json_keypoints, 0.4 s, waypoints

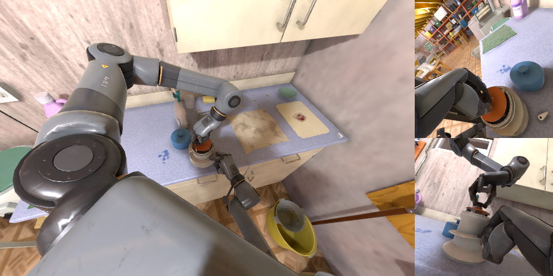R 392 166 60, 21 81 -54, 52 37 77, 0, tips 24 44 81, 24 50 125, 6 44 75, -13 40 67. L 410 233 157, 0 0 -100, 86 -51 0, 20, tips 17 -30 123, 25 -67 125, 6 -67 123, -13 -40 62. Base. Head 30 54. Camera 113 37 650, 51 29 -81, 50 -87 0
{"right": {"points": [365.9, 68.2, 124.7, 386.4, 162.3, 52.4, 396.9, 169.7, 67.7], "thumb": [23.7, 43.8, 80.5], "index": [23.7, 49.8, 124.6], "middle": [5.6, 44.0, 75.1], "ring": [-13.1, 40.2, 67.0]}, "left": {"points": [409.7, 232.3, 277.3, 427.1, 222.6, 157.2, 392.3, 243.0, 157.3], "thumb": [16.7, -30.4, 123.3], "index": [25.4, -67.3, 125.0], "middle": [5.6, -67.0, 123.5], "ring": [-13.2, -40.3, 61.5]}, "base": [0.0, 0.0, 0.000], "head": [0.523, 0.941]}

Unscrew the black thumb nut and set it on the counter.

{"right": {"points": [366.4, 67.9, 119.2, 387.0, 161.1, 45.7, 397.5, 168.6, 60.9], "thumb": [23.7, 44.1, 80.1], "index": [23.7, 44.7, 122.6], "middle": [5.6, 43.3, 75.0], "ring": [-12.6, 39.7, 67.2]}, "left": {"points": [409.7, 231.0, 276.6, 420.8, 236.8, 156.5, 397.1, 226.9, 156.6], "thumb": [18.9, -47.4, 117.7], "index": [24.4, -55.6, 122.0], "middle": [5.6, -61.8, 121.7], "ring": [-13.2, -40.8, 58.3]}}
